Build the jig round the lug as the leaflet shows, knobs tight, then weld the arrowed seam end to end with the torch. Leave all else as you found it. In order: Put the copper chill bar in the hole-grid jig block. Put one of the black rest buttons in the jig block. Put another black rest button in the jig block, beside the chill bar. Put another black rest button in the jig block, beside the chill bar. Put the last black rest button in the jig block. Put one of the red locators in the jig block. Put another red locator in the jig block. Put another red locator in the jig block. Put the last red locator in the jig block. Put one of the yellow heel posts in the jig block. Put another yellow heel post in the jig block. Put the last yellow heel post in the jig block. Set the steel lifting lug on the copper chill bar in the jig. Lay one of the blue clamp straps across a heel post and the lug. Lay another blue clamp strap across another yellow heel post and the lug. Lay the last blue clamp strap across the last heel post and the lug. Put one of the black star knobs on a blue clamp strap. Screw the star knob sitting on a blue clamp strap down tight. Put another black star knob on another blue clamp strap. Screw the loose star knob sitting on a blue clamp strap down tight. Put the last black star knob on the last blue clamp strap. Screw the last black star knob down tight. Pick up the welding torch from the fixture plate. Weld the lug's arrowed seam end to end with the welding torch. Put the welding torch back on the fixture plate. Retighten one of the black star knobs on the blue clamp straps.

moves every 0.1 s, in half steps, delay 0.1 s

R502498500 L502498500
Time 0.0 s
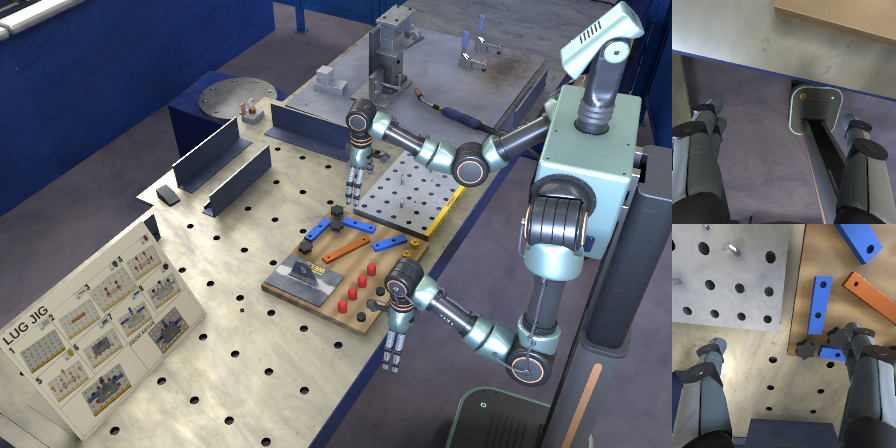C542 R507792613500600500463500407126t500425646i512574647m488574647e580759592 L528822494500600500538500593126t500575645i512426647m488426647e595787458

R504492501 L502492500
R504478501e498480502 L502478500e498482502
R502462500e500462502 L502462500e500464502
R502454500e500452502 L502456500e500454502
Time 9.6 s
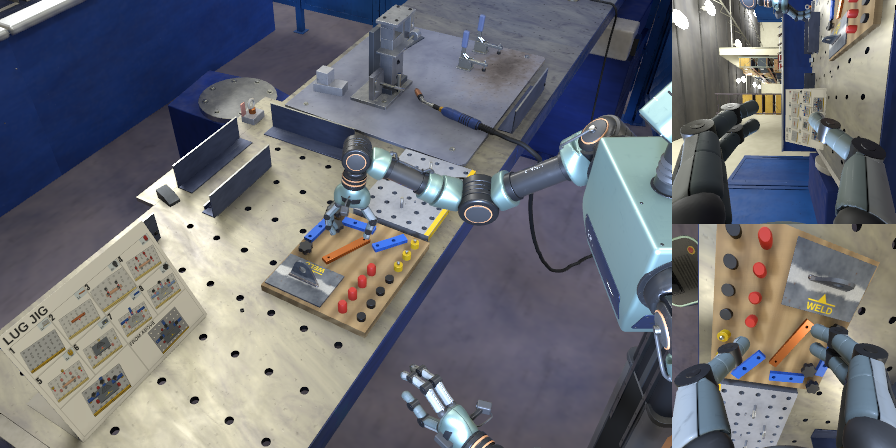C542 R497782558493600497409495541062t500455646i512534647m488534647e576749549 L526757420436498577495600498055t500537645i512465646m488465646e640759354

R494574580500588488500t500509500i500495500m500495500
R498594561504564491500t500511500i500495500m500495500
R502602543503546495500t500512500
R502584521502524498500t500502499i500496499m500496499
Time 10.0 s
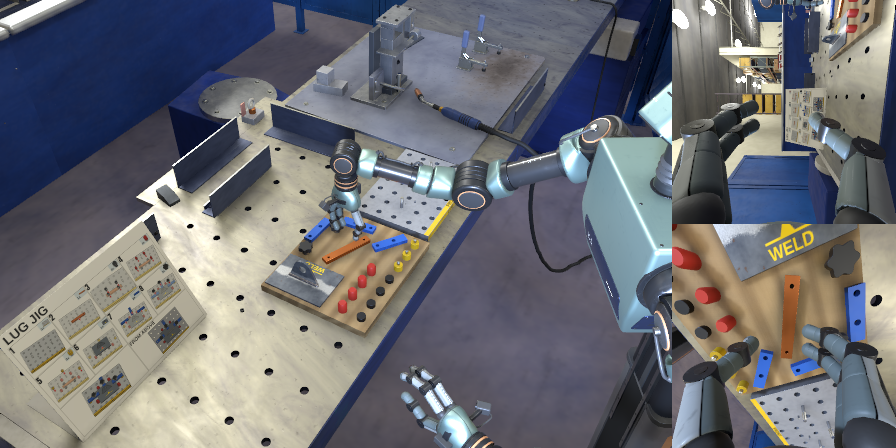C542 R496800572500600499440501580043t500467646i512527647m488527647e574745553 L525757420436498577495600498055t500537645i512465646m488465646e640759354

R503560507t500510497i500490497m500490497
R500528498t500503499i500498499m500498499
R502508498t500512498i500494499m500494499
Rt500500501i500505501m500505501
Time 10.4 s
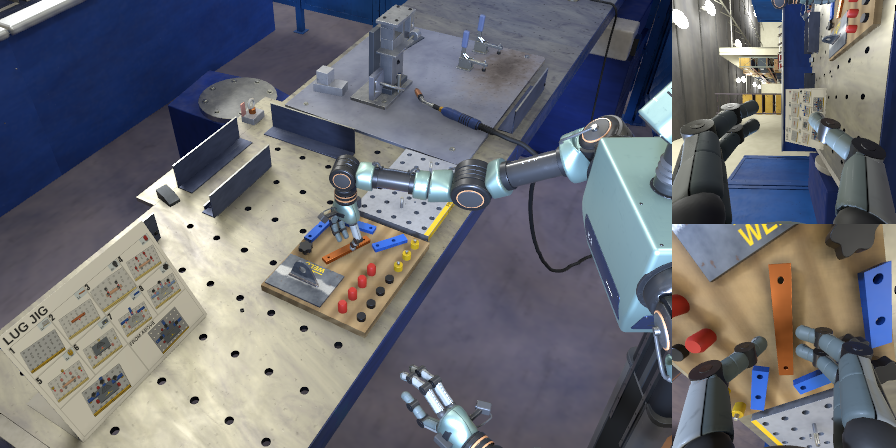C542 R496808573500600500443500582030t500474644i512521645m488521645e573744552 L526757420436498577495600498055t500537645i512465646m488465646e640759354

Rt500500501i500504501m500504501
hold
hold
hold
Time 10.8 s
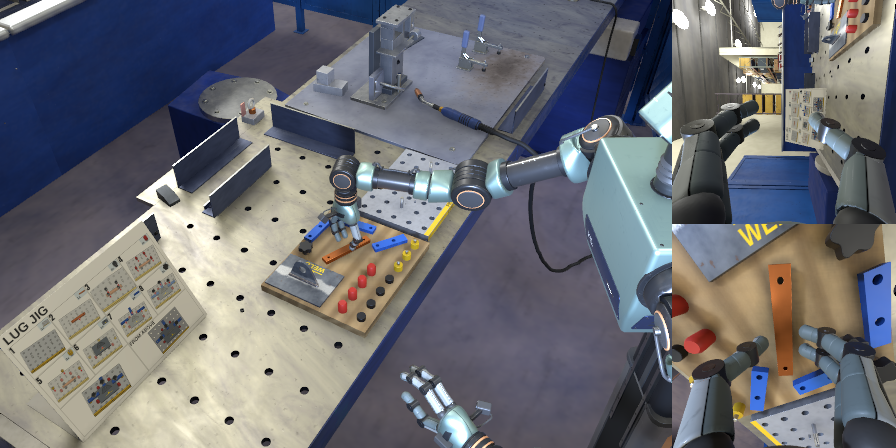C542 R496808573500600500443500582034t500474645i512525646m488525646e573745552 L526757420436498577495600498055t500537645i512465646m488465646e640759354

R502498498
hold
hold
hold
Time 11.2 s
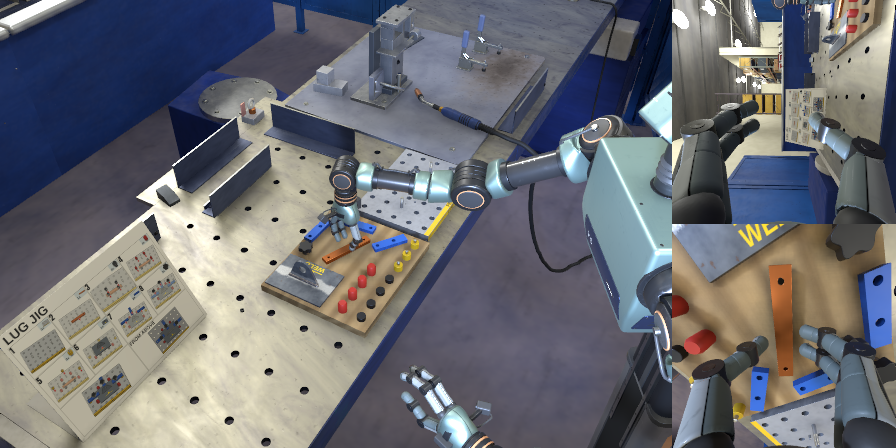C542 R496808572500600500443500582034t500474645i512525646m488525646e573745552 L526757420436498577495600498055t500537645i512465646m488465646e640759354

R502504498
R502512498
R502518498500502500500
R502518500
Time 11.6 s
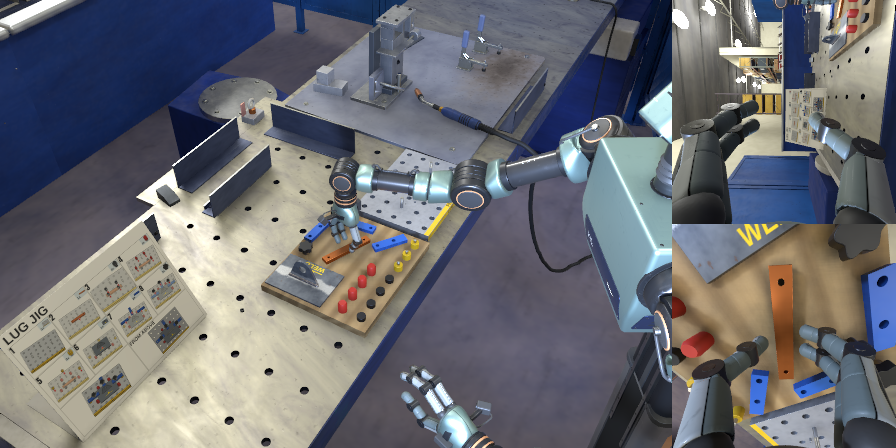C542 R496811572500600500443500582034t500474645i512525646m488525646e573744552 L526757420436498577495600498055t500537645i512465646m488465646e640759354

R502516500
R502514498
R504508499
hold
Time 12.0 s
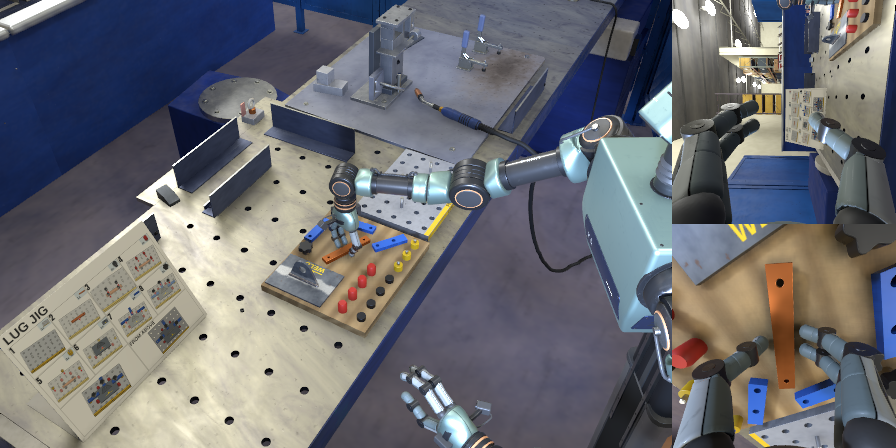C542 R496814572500600500443500582034t500474645i512525646m488525646e572743551 L526757420436498577495600498055t500537645i512465646m488465646e640759354

hold
Rt500504500i500496500m500496500
hold
Rt500504500
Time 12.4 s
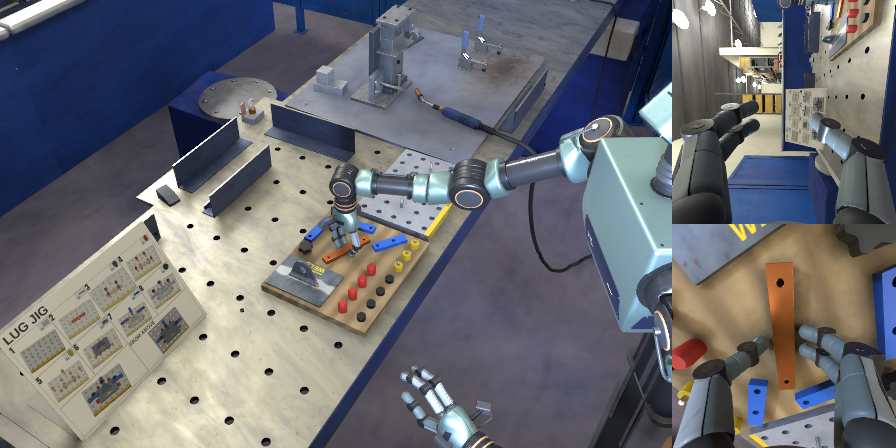C542 R496814572500600500443500582029t500476645i512523646m488523646e572743551 L526757420436498577495600498055t500537645i512465646m488465646e640759354

Rt500504500i500496500m500496500
Rt500504500i500496500m500496500
Rt500504500i500496500m500496500
Rt500504500i500496500m500496500
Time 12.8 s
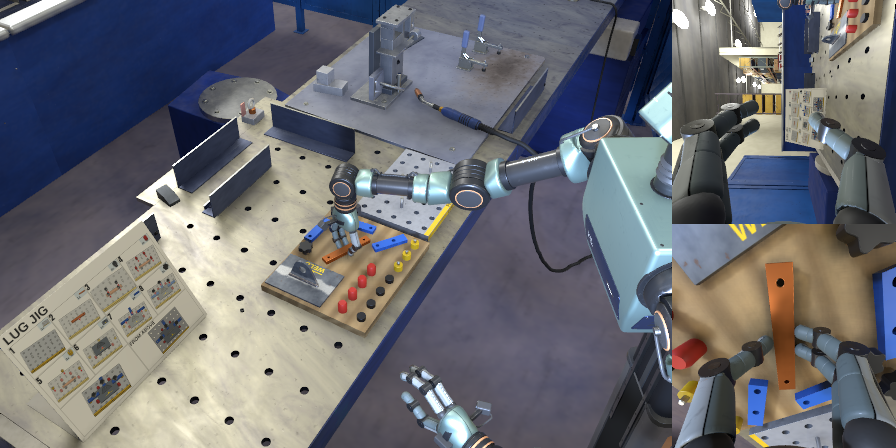C542 R496814572500600500443500582022t500480645i512519646m488519646e572743551 L526757420436498577495600498055t500537645i512465646m488465646e640759354

Rt500501500i500500501m500500501
Rt500509497i500493498m500493498
Rt500519491i500486494m500486494
R502500500t500525487i500480491m500480491
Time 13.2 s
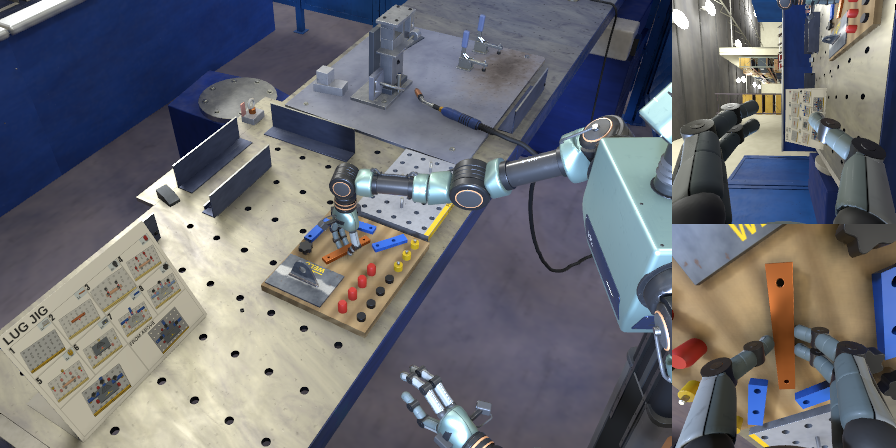C542 R496814572500600500443500582018t500482645i512517646m488518646e572743551 L526757420436498577495600498055t500537645i512465646m488465646e640759354

Rt500524488
R504486501t500525488i500481492m500481492
R506464501t500524488
R515438515500496502500
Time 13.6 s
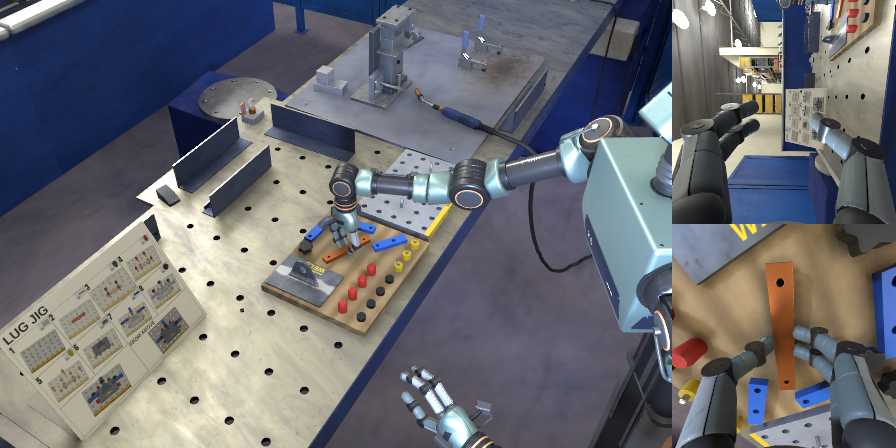C542 R496812572500600500443500582017t500483644i512517646m488517646e573744552 L525757420436498577495600498055t500537645i512465646m488465646e640759354

R537420538500492502500
R562430566500488500500
R579460585500486500500
R587488595500484500500
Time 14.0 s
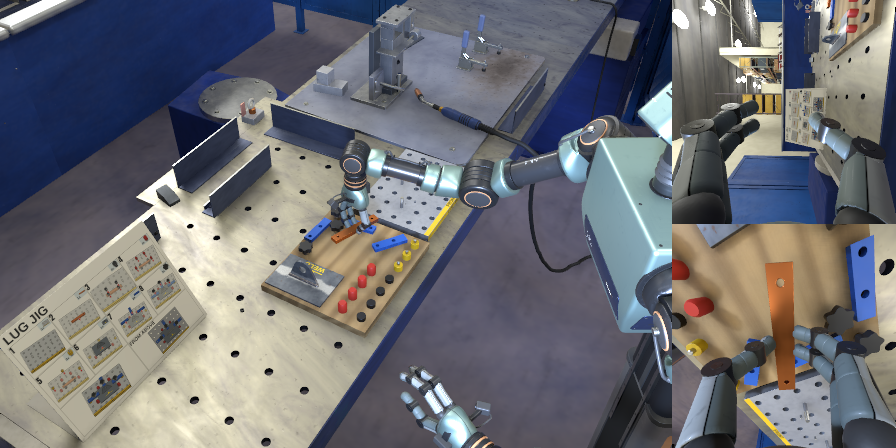C542 R507800583499600500437499578017t500483644i512517646m488517646e584750563 L526757420436498577495600498055t500537645i512465646m488465646e640759354

R589498597500482498500
R587498595500482498500
R589496595500482500500
R587496593500482500500
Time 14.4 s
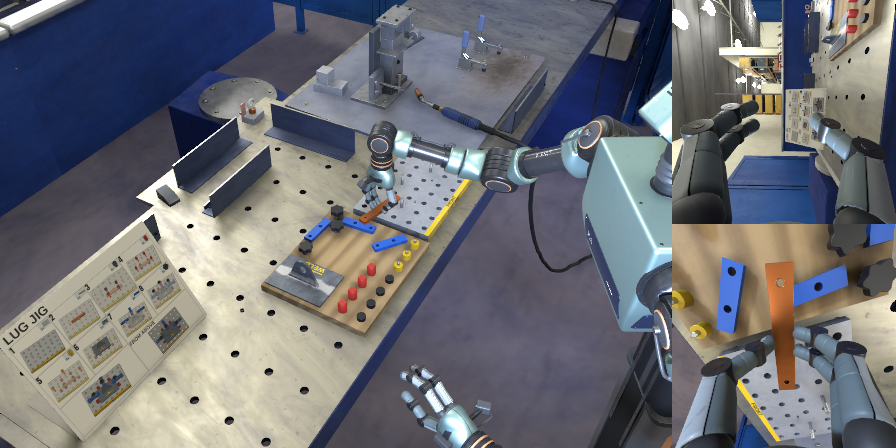C542 R525800603500600500428500569017t500483644i512517646m488517646e601751579 L525757421436498577495600498055t500537645i512465646m488465646e640759354

R589494593500482500500
R587496593500484500500
R589496595500484500500
R584506590500484500500
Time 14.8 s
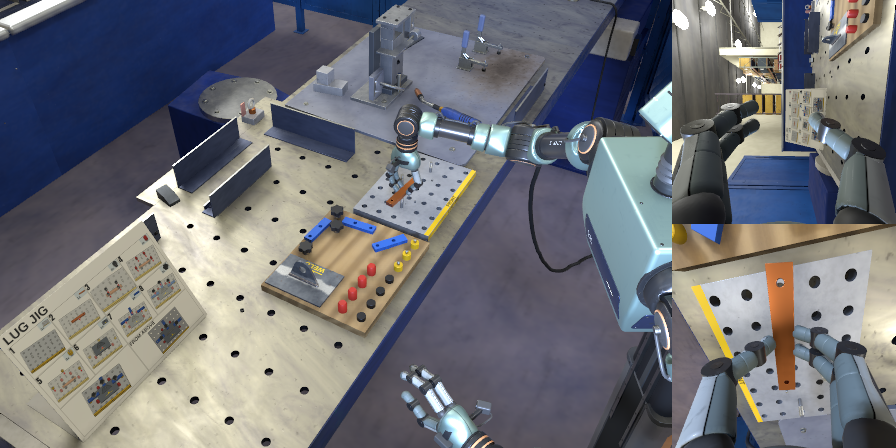C542 R543800623499600500420500559017t500483644i512517646m488517646e618741594 L526757420436498577495600498055t500537645i512465646m488465646e640759354

R578520581500484500500
R561536563500488498500
R536544534
R513534509500498500500
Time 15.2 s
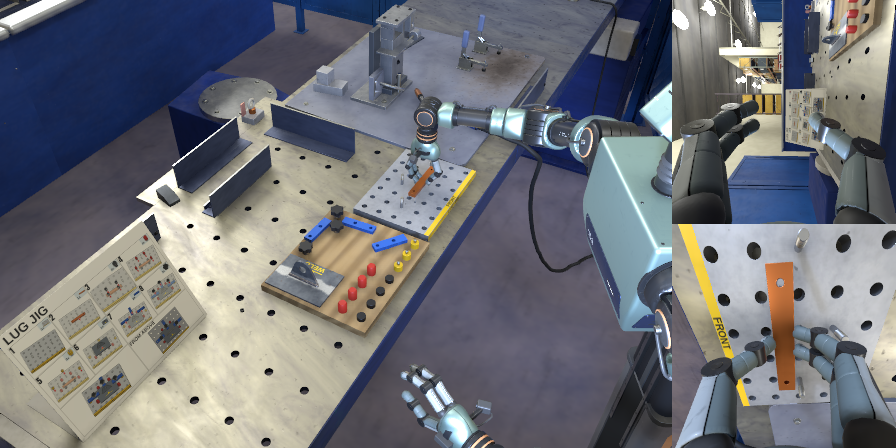C542 R556808637500600500415500552017t500483644i512517646m488517646e624737598 L526757421436498577495600498055t500537645i512465646m488465646e640759354

R502514498
hold
R503494496
hold
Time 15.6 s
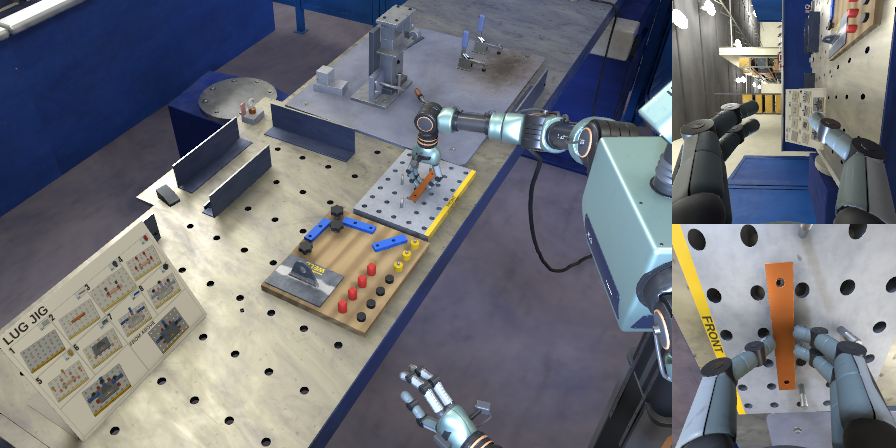C542 R556810637500600500415500552017t500483644i512517646m488517646e624738597 L525757420436498577495600498055t500537645i512465646m488465646e640759354

hold
hold
hold
hold
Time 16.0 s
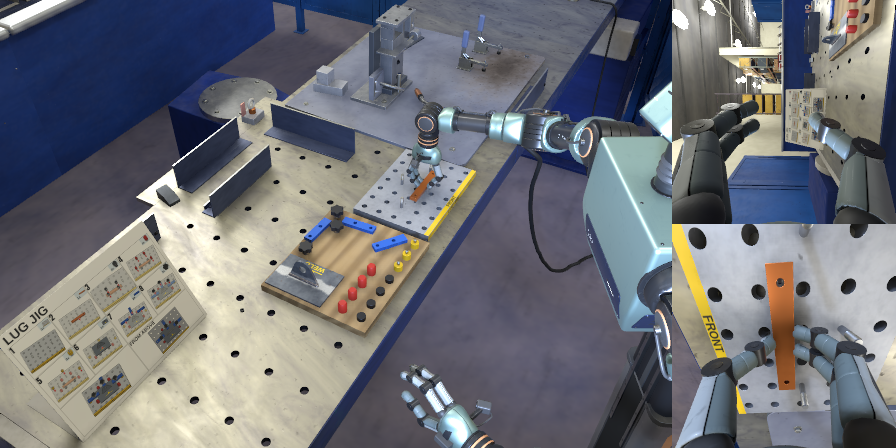C542 R556810637500600500415500552017t500483644i512517646m488517646e624738597 L526757421436498577495600498055t500537645i512465646m488465646e640759354

hold
hold
R503492496
hold
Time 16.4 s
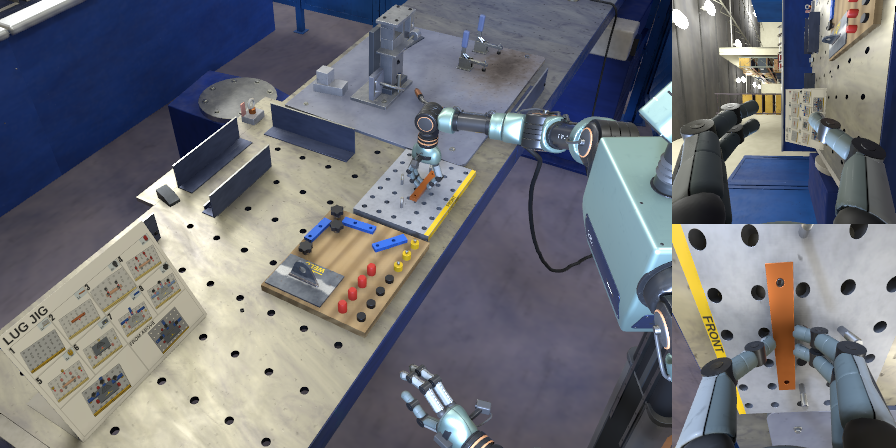C542 R556810637500600500415500552017t500483644i512517646m488517646e624738597 L526757421436498577495600498055t500537645i512465646m488465646e640759354

hold
hold
R503496496
R503496495
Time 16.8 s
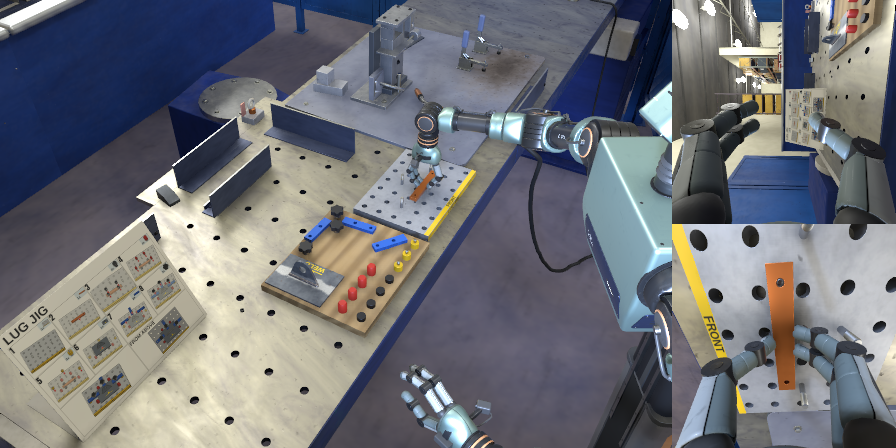C542 R556810637500600500415500552017t500483644i512517646m488517646e624738597 L526757421436498577495600498055t500537645i512465646m488465646e640759354

R503498495
R505500497
R503504496
R503506496
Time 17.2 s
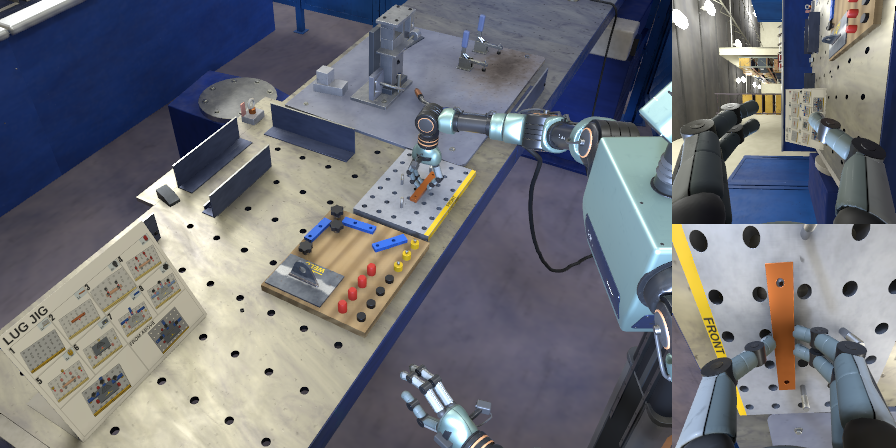C542 R556811636500600500415500552017t500483644i512517646m488517646e624739597 L526757421436498577495600498055t500537645i512465646m488465646e640759354

R503506496
R503504496
R503504496
R503508496
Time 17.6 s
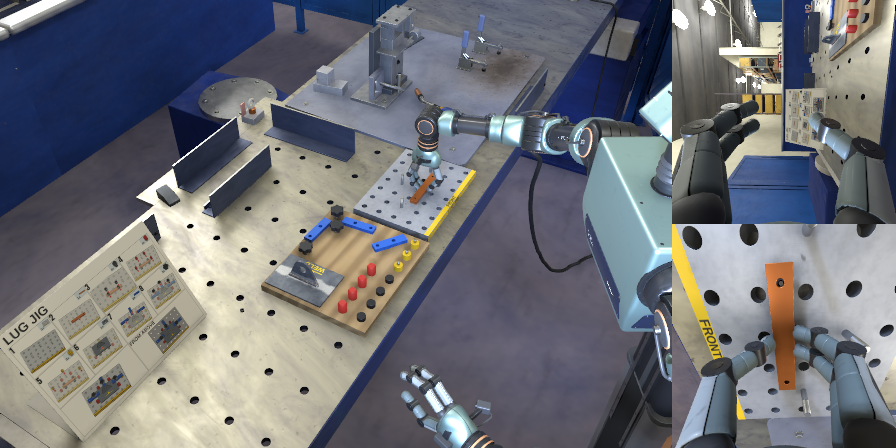C542 R556813636500600500415500552017t500483644i512517646m488517646e624740596 L526757421436498577495600498055t500537645i512465646m488465646e640759354

R503504496
hold
R503496496
hold
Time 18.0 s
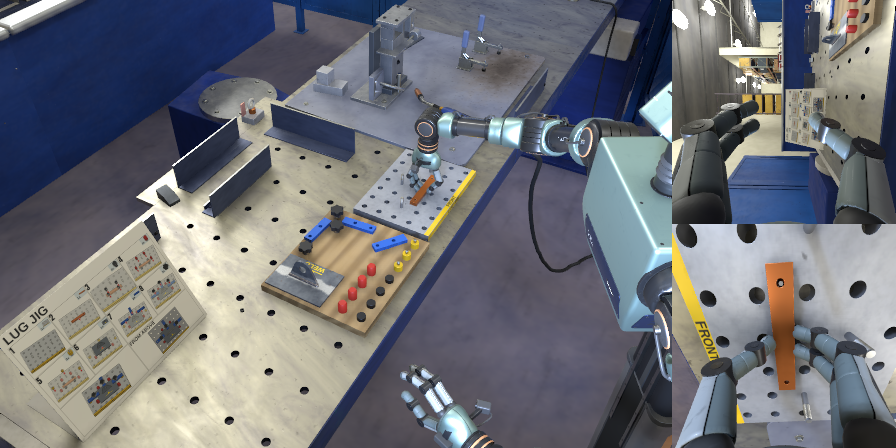C542 R556814636500600500415500552017t500483644i512517646m488517646e623740596 L526757421436498577495600498055t500537645i512465646m488465646e640759354

hold
R503498496t500512496i500490497m500490497
Rt500499500i500499500m500499500
R503496496t500499500i500501500m500501500
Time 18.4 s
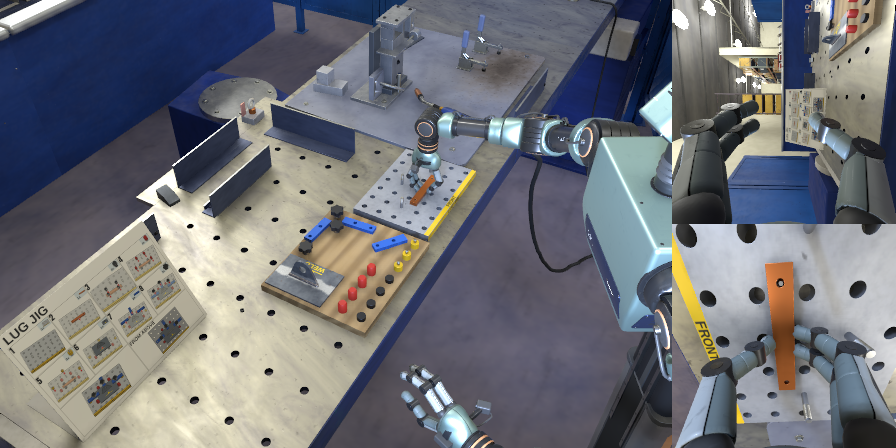C542 R556814636500600500415500552018t500482645i512517646m488518646e623740596 L526757420436498577495600498055t500537645i512465646m488465646e640759354

Rt500497500i500503500m500503500
Rt500497500i500503500m500503500
hold
Rm500502500
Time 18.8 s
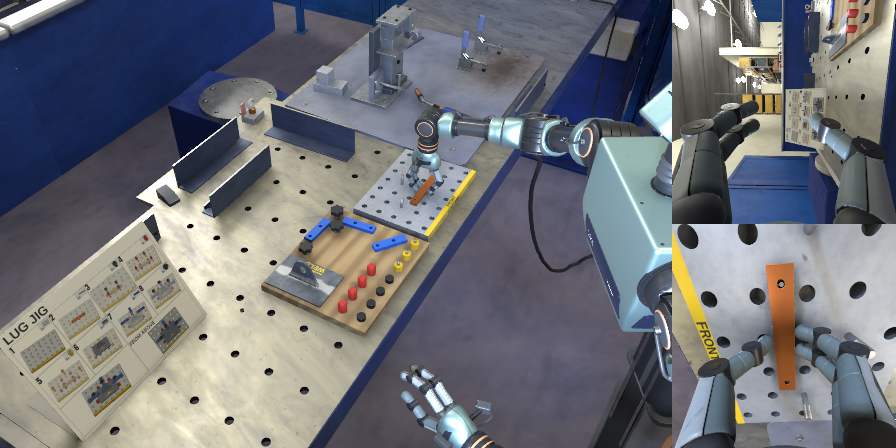C542 R556814636500600500415500552025t500479645i512521646m488521646e623741596 L526757420436498577495600498055t500537645i512465646m488465646e640759354

Rm500501500
Rt500499500i500501500m500501500
Rt500498500m500501500
Ri500501500
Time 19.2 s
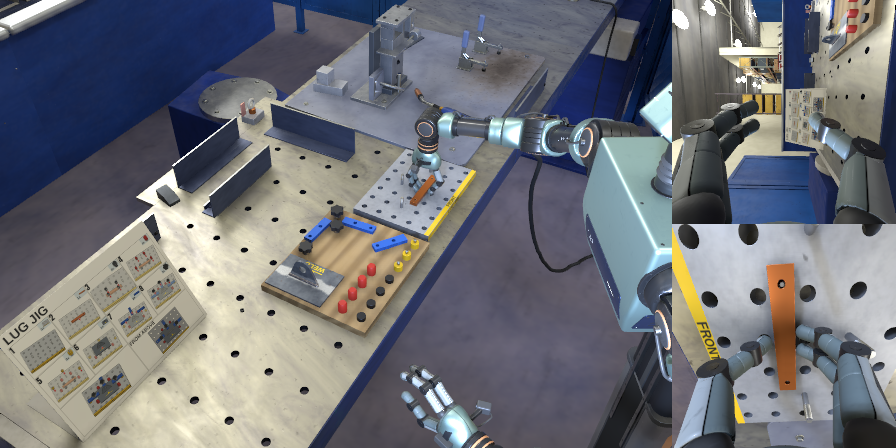C542 R556814636500600500415500552027t500478645i512521646m488522646e623741596 L526757420436498577495600498055t500537645i512465646m488465646e640759354

R502496498i500501500
R502486498
R501470496i500501500
R496456479500504500500
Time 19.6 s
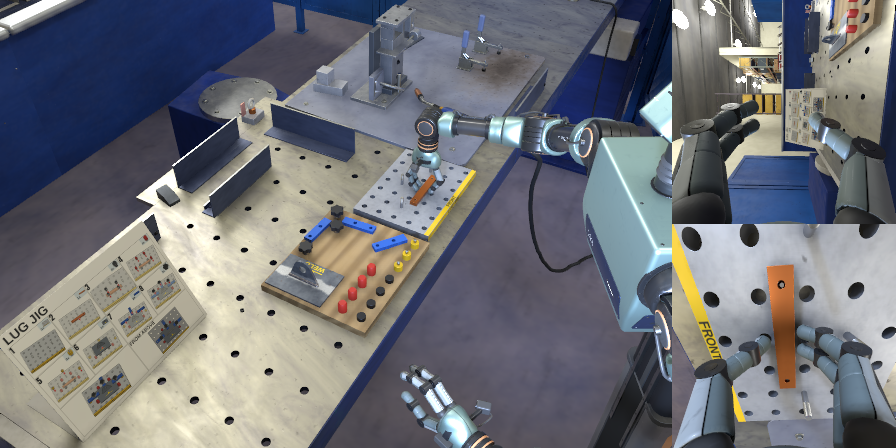C542 R556811636500600500415500552029t500476645i512522646m488522646e624739597 L526757420436498577495600498055t500537645i512465646m488465646e640759354

R488454449500510500500
R477462420500516500500
R471476398500520500500
R467486387498524500500
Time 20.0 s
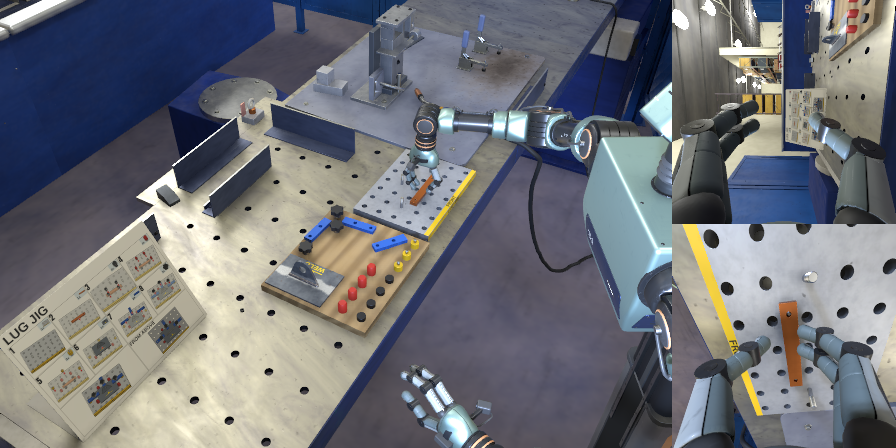C542 R551804621500600500421500561029t500476645i512523646m488522646e627738598 L526757420436498577495600498055t500537645i512465646m488465646e640759355

R465494387498524500500
R465496387500524500500
R467498389500524500500
R467498387500524502500
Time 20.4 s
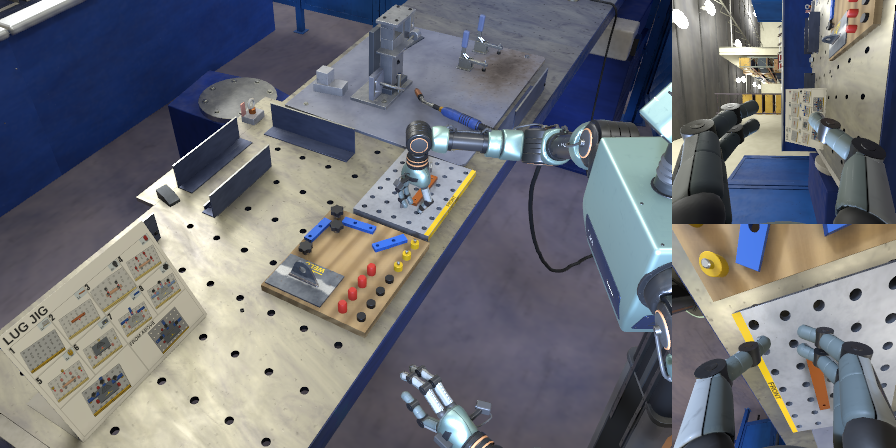C542 R543804598500600500433500574029t500476645i512523646m488522646e622750589 L525757420436498577495600498055t500537645i512465646m488465646e640759355

R467498387500524502500
R466498385500524500500
R465498387498524500500
R465498387498524500500
